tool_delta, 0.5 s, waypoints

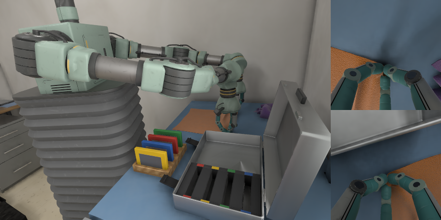R 218 381 697, 2 100 0, -33 0 95, 4, tips 0 -5 147, 8 7 147, -13 8 145. L 328 382 921, 0 100 0, 94 0 33, 5, tips 0 3 147, 9 -8 146, -13 -9 145. Base. Camera 1204, -4 35 93, 99 11 0

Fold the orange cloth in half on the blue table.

R496497378505481499496t500513493i485488490m510494495 L499501376492493499495t500489493i486510492m508506496 B500500500
